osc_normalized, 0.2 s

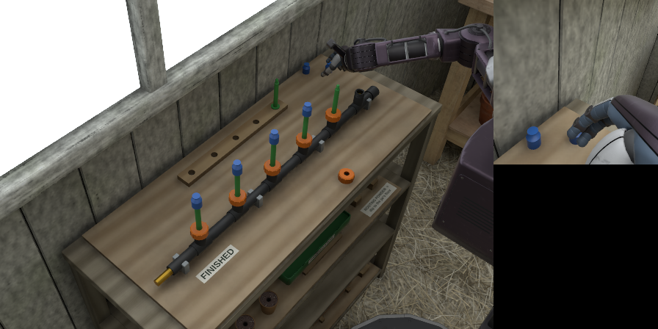R 616 -271 968, 55 18 -82, 30 -95 -1, 44, tips 13 11 104, 20 68 105, 6 68 105, -8 34 56, -18 32 50. Base. Camera -67 816 1960, 45 -50 -74, -74 -67 1

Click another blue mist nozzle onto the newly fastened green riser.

[0.179, -0.065, -0.076, -0.017, 0.045, -0.204, -0.10, 0.000, 0.000, 0.000, 0.000, 0.000, 0.000, 0.000, 0.000, 0.000, 0.000, 0.000, 0.000, 0.000, 0.000, 0.000, 0.000, 0.000, 0.000]
